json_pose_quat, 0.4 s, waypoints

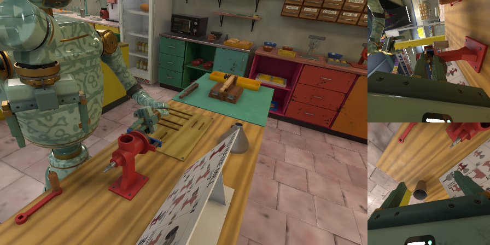R 409 -287 340, 0 0 -100, 50 87 0, 110. L 368 38 152, 1 -100 0, 38 0 -93, 16. Base. Camera 799 -523 622, -32 80 -51, 90 43 10
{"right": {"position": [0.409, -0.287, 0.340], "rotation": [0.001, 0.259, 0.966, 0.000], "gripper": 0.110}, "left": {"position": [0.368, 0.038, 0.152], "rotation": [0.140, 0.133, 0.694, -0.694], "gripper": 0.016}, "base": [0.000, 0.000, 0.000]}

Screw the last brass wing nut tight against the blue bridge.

{"right": {"rotation": [0.004, 0.256, 0.967, -0.003]}, "left": {"position": [0.368, 0.039, 0.152], "rotation": [0.144, 0.138, 0.694, -0.692], "gripper": 0.034}, "base": [0.000, 0.000, -0.001]}
